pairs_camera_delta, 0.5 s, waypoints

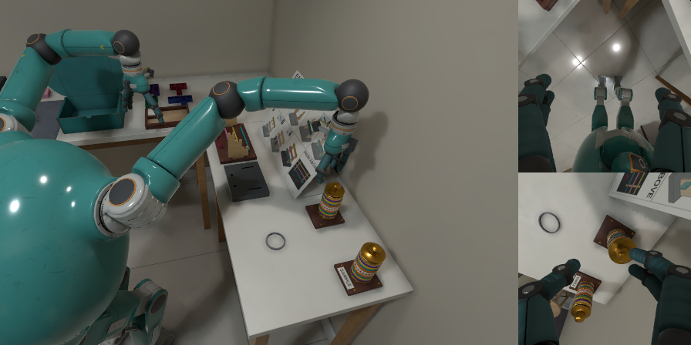R 194 -2 813, -5 72 70, 68 -49 55, 62, tips 0 -40 145, 12 39 147, -12 39 147. L -398 -205 1010, -6 73 69, 89 34 -29, 126, tips 0 75 145, 12 -74 147, -12 -74 147. Base. Camera 758, 6 -72 -69

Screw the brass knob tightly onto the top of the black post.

R: position x=-76 y=-1 z=-41 grip=+1 thumb thumb_x=+0 thumb_y=+0 thumb_z=+0 index index_x=+0 index_y=+0 index_z=+0 middle middle_x=+0 middle_y=+0 middle_z=+0 | L: position x=+0 y=+0 z=+0 | base forward=+0 left=+0 turn_left=+0.0
